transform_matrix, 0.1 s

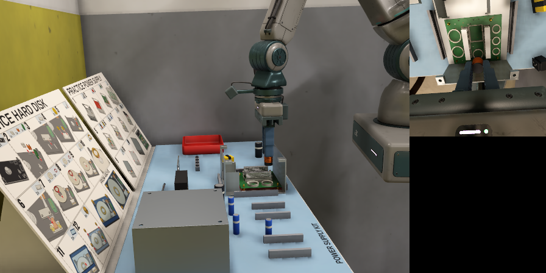R 417 130 96, 0 0 -100, 18 -98 0, 17. Base. Camera 422 1097 369, 15 -96 -24, -99 -14 -3
matrix: 0.984 0.176 0.003 0.417 0.176 -0.984 0.001 0.130 0.003 -0.001 -1.000 0.096; gripper: 0.017
base: 0.000 0.000 0.000

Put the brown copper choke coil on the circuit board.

matrix: 0.984 0.177 0.003 0.417 0.177 -0.984 0.001 0.130 0.003 -0.001 -1.000 0.083; gripper: 0.000
